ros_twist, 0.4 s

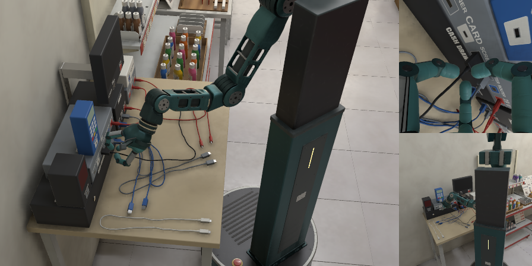R 170 571 127, 49 56 -67, 87 -29 40, 20, tips 0 -19 136, 16 9 137, -16 9 136. Base. Camera -850 950 1220, 59 -42 -69, -57 -82 1

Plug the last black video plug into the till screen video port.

twist: {linear: {x: 0.004, y: -0.092, z: 0.057}, angular: {x: 0.06, y: 0.14, z: -0.22}}
gripper: {position: 0.017}
thumb: {thumb_x: 0.000, thumb_y: 0.003, thumb_z: 0.000}
index: {index_x: -0.004, index_y: -0.003, index_z: 0.000}
middle: {middle_x: 0.002, middle_y: -0.004, middle_z: 0.000}
cmd_vel: {linear: {x: 0.000, y: 0.000}, angular: {z: 0.000}}
